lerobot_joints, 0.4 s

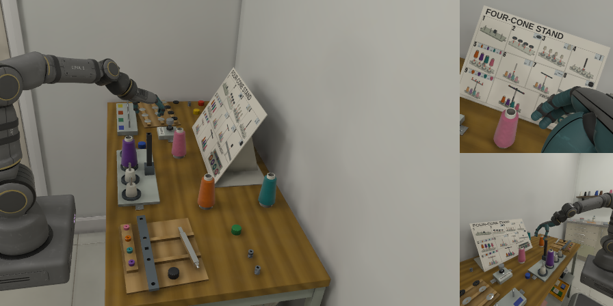R joints -11 -4 34 110 -28 33 83, 408 317 202, 9 46 -88, 99 -17 2, 56, tips 13 5 104, 18 74 105, 3 74 105. Torso joints 383. Base. Camera 314 -892 780, 26 82 -51, 97 -24 10
{"j1.pos": -10.9, "j2.pos": -4.1, "j3.pos": 34.1, "j4.pos": 110.0, "j5.pos": -27.6, "j6.pos": 33.4, "j7.pos": 82.7, "grip.pos": 70, "thumb_x.pos": 12.8, "thumb_y.pos": 4.9, "thumb_z.pos": 104.4, "index_x.pos": 18.2, "index_y.pos": 73.7, "index_z.pos": 105.3, "middle_x.pos": 2.9, "middle_y.pos": 73.8, "middle_z.pos": 105.3, "t1.pos": 382.6, "forward.pos": 0.0, "left.pos": 0.0, "turn_left.pos": 0.0}

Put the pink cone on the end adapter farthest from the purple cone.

{"j1.pos": -7.0, "j2.pos": 12.1, "j3.pos": 33.5, "j4.pos": 93.8, "j5.pos": -10.5, "j6.pos": 31.6, "j7.pos": 42.0, "grip.pos": 70, "thumb_x.pos": 12.9, "thumb_y.pos": 4.6, "thumb_z.pos": 104.4, "index_x.pos": 18.1, "index_y.pos": 73.8, "index_z.pos": 105.3, "middle_x.pos": 3.0, "middle_y.pos": 74.0, "middle_z.pos": 105.3, "t1.pos": 382.6, "forward.pos": 0.1, "left.pos": 0.0, "turn_left.pos": 0.0}
